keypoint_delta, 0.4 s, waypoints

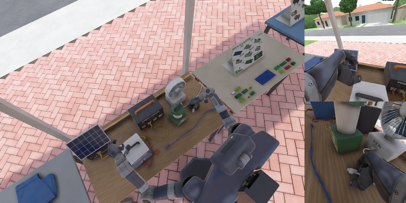R 201 1413 680, -8 91 -41, -98 0 17, 14, tips 17 27 107, 17 68 108, 6 44 74, -10 40 66, -22 39 60. L -358 1057 292, 1 81 59, 90 25 -35, 38, tips 15 -20 124, 24 -74 126, 6 -73 125, -10 -40 66, -21 -39 59. Base. Camera 1426, -11 87 49, 99 13 0

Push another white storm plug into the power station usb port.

R500520496496500501504500499t500500500i500499500m500500500r500500500l500500500 L501500500502501498494499502t500500500i500500499m500501500r500500500l500500500 B500500500
